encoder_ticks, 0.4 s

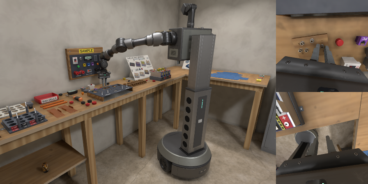R joints 106 38 -118 109 -69 6 -44, 501 -290 1033, 0 0 -100, 38 -92 0, 27. L joints 79 61 -118 47 -57 20 91, 451 701 884, 0 0 -100, -13 99 0, 17. Torso joints 840. Base. Camera -1140 1154 1321, 84 -44 -30, -46 -89 0
3254,2485,703,3283,1264,2119,1546,27,2949,2745,701,2584,1397,2281,3081,17,840,0,0,2048

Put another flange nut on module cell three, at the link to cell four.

3253,2484,703,3282,1264,2119,1545,27,2934,2737,703,2571,1408,2287,3081,17,840,0,0,2048
